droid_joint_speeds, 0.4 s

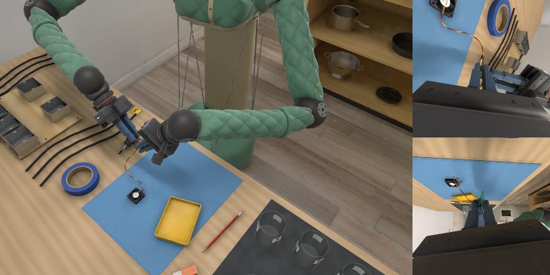R joints 65 33 -78 104 -98 47 -33, 756 89 119, 11 72 -69, -98 -2 -18, 12. L joints 33 35 -31 105 -103 76 44, 773 126 104, 15 -70 -70, 2 -70 71, 7. Torso joints 708. Camera 1195 587 847, -57 -31 -76, -48 88 0

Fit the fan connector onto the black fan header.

[0.00, 0.00, 0.00, 0.00, 0.00, 0.00, 0.00, 1.00, 0.04, -0.01, -0.01, -0.05, 0.01, -0.01, -0.18, 1.00, 0.000]
